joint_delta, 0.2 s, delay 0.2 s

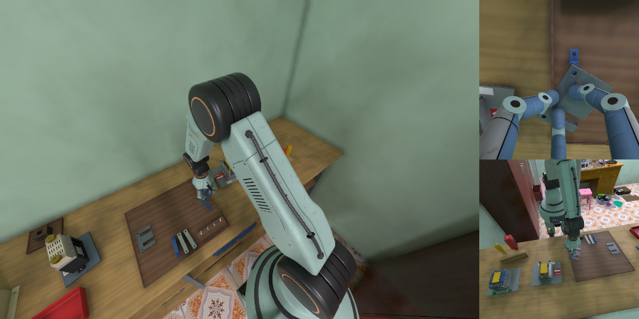R joints -7 37 109 -3 29 -53, 465 54 82, 0 -1 -100, 46 89 -1, 19, tips 0 -9 146, 18 11 147, -20 11 147. Torso joints 316. Base. Camera 34 164 768, 55 -39 -73, -58 -82 0

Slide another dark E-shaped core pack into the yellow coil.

R529520441494537950485t500518489i476486485m525487485
